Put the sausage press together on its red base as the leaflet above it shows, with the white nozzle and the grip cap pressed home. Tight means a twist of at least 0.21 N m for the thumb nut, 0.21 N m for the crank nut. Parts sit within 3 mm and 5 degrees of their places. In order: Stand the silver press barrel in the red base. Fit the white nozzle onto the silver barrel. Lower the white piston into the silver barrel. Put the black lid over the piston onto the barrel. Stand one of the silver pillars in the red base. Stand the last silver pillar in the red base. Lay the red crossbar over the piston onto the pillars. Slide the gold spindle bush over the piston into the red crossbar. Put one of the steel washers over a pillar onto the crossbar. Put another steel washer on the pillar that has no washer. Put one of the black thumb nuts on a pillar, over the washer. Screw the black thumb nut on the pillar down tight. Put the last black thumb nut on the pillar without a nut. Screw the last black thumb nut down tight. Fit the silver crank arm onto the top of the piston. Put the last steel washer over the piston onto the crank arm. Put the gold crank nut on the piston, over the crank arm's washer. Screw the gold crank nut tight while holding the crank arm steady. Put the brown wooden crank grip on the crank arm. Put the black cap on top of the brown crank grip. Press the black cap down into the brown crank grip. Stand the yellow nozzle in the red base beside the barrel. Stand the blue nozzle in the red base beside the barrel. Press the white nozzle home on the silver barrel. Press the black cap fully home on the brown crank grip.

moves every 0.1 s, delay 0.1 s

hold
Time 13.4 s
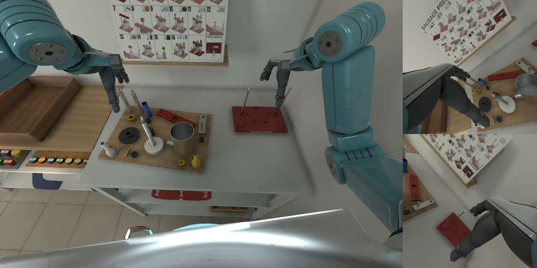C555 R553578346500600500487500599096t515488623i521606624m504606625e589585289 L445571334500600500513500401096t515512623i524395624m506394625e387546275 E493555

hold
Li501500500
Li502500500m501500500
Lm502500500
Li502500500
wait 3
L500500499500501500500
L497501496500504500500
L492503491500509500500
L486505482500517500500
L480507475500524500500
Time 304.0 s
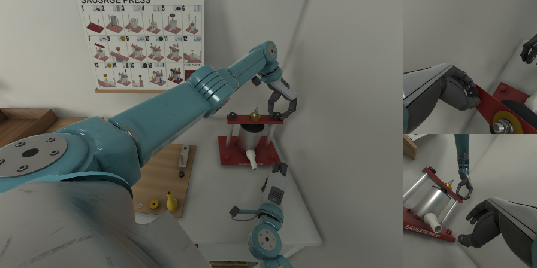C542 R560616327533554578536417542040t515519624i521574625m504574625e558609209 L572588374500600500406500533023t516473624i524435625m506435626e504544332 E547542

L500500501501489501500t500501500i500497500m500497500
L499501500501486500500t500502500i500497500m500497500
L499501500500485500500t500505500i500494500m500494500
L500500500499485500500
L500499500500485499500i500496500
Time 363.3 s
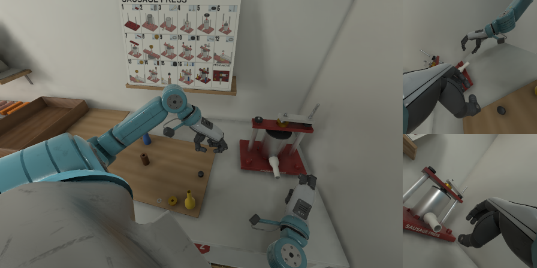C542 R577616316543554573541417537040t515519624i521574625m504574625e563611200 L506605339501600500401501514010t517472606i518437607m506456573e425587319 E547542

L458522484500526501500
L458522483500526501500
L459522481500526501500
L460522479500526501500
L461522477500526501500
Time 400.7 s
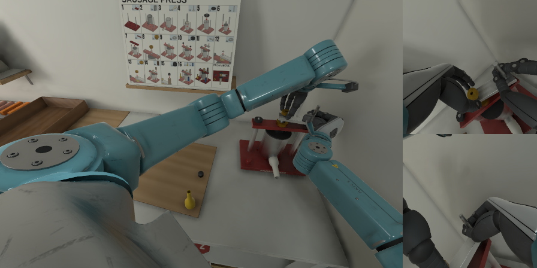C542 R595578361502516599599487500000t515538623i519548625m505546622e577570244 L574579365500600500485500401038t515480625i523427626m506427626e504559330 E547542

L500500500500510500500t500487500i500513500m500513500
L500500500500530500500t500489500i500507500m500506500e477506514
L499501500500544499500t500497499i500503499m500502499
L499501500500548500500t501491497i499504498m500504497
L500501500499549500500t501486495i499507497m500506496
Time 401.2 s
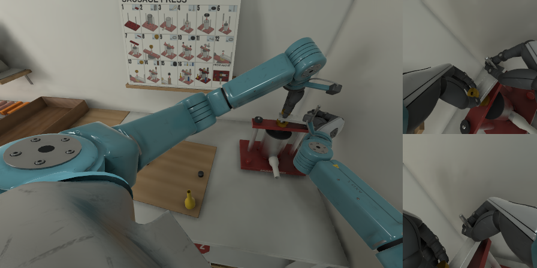C542 R595578361502516599599487500000t515537623i520547625m505546622e578569244 L574578365500600500443500418023t515474626i524436626m506435626e496561334 E547542

L500500500499550500500t501485495i499508497m500507497
L500500500500549499500m500506498
L500499500500549499500
L501499500500539499500t500493498i499503499m500503499
Rt501517493i499487494 L501499500500520499500t499500500i499500500m500500499
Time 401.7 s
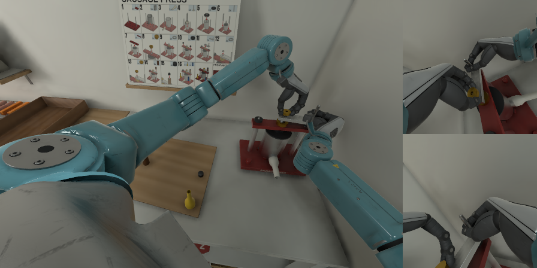C542 R595578361502516599599487500000t515537624i520547625m505546622e578569244 L574579365500600500400500492022t516473624i525437625m506436625e490559338 E547542

L500499500500496500500t499501500i500499500m500499500
L500499500500471501500t500501500i500498500m500498500
L500500500500456501500t500501500i500497500m500497500
L500501500500451500500t500502500i500497500m500496500
L500501500500451500500t500506500i500492500m500493500
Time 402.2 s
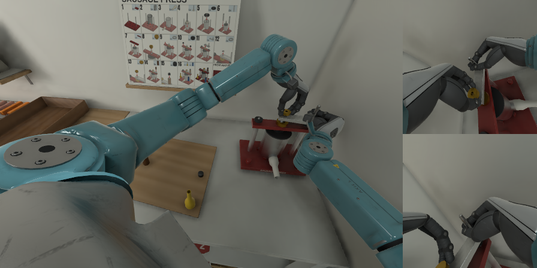C542 R595578361502516599599487500000t515537623i522547625m505546622e578569244 L574578365499600500409499458027t515476625i524434625m506434625e490560338 E547542

L500500500500451500500t500504500m500494500
L500499500501451500500
L500500500501451500500
L500501500500461500500t500492500i500507500m500506500
L500500500500479500500t500486500i500512500m500511500
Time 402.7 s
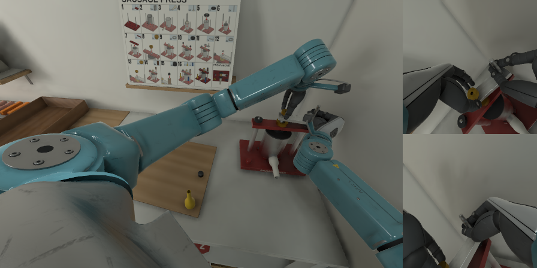C542 R595578361502516599599487500000t515537623i522547624m505546622e577569244 L574579365500600500475500403038t515480625i524427625m506427625e499560333 E547542

L500500500500504500500t500486500i500513500m500511500e496498503
L500500500500529500500t500498500i499501500m501500500e478504513
L499501501500544500500t500495498i499499499m500501499
L499501501500549500500t500490496i499501498m500503497
L499500501500550500500t499487496i499504498m499505498
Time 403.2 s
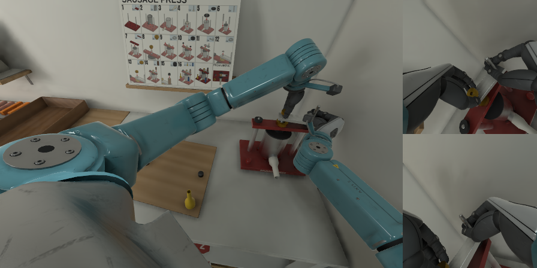C542 R595578361502516599599487500000t515537623i522547624m505546622e577569244 L574579365500600500444500417023t517473625i524435625m506434625e496561335 E547542

L499500501499550500500m500504498
Rt502518493 L500499502499550500500t498487496i499505499m500506498
L500499502500550499500
L501499502500540498500t499493499i500502500m500503500
L501499502500521498500t500499500i500499500m500499500
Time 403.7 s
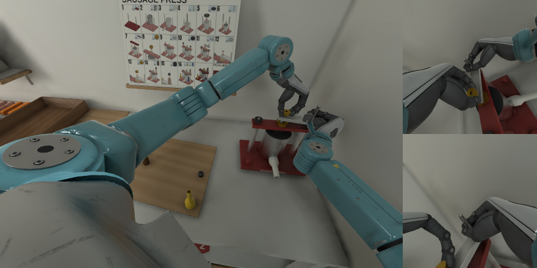C542 R595578361502516599599487500000t516537623i522547624m505546622e578570244 L574579365499600500400499492021t517472624i523437625m506435624e490559338 E547542

L501499502500496499500t500501500
L500499502500471500500t499501500i500498500m500497500
L500500501500456500500t499501499i500497500m500497500
L500500500500452500500t499502499i500497500m500496500
L500501500500451500500t499506499i500493500m500495500
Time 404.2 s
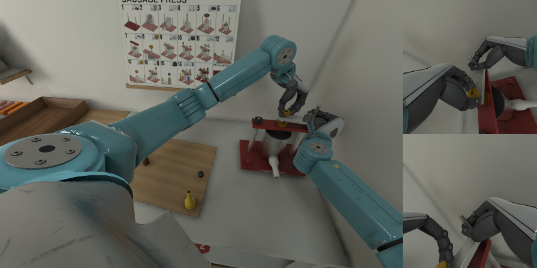C542 R595578361502516599599487500000t516537623i522547624m505546622e578570244 L574579365500600500409500458027t517475625i523434625m506432625e489560338 E547542

L501500500500451500500t498506500
L501500500500451500500t499504500
L501500500500450500500t499501500
L500500500500461500500
Rt502519493i497489495 L500499499500481500500
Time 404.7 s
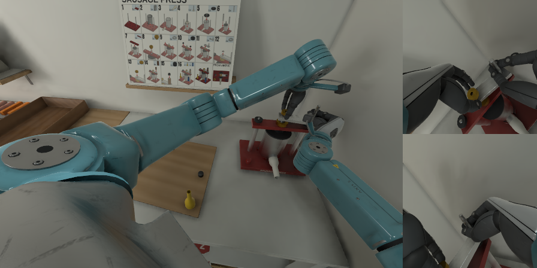C542 R595578361502516599599487500000t516537623i522547624m505546622e577570244 L574579365500600500468500405038t516480624i523427625m506427625e500560333 E547542

L499500500500495500500
hold
hold
L500500500500500500500t500497500i500502500m500502500
L500500500500502500500t500492500i500507500m500508500e497497503
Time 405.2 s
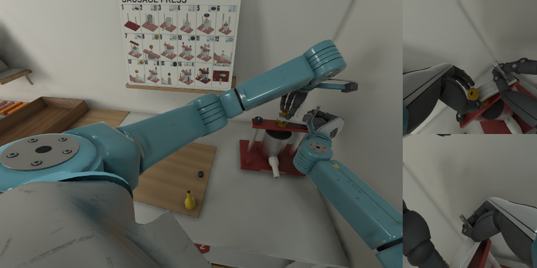C542 R595578361502516599599487500000t515537623i520547625m505546622e577570244 L574579365500600500485500401038t515480624i523427625m506427625e503559331 E547542

L500501500500519500500t500489500i500510500m500511500
L500501500500538500500t500489500i500510500m500511500
L499501501499547500500t500501500i500502500m500499500
L500500500499549500500t499497499i500498500m500500499
L500500500500549500500t499492497i500499499m500502498
